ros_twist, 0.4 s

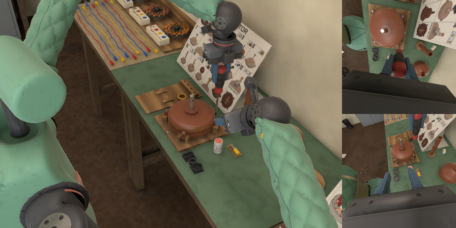R 576 -96 244, 2 77 -64, 100 -2 0, 46. L 676 95 232, -1 2 -100, 99 -11 -1, 29. Camera 59 -757 963, 35 68 -65, 89 -46 -1

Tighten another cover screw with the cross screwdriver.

right_twist: {linear: {x: -0.001, y: -0.002, z: 0.001}, angular: {x: 0.00, y: 0.00, z: 0.00}}
right_gripper: {position: 0.046}
left_twist: {linear: {x: 0.001, y: -0.006, z: -0.010}, angular: {x: 0.00, y: 0.00, z: 0.00}}
left_gripper: {position: 0.000}
